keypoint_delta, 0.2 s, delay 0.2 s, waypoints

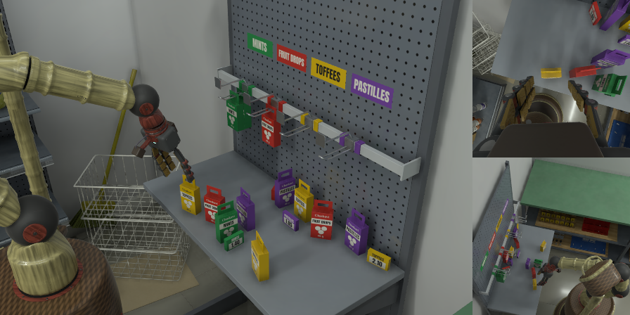R -194 765 1233, 21 94 27, 79 0 -61, 73. Base. Camera 924, -2 51 86, 100 4 0

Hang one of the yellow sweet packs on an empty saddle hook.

R500510505500500500500500500 B499500500
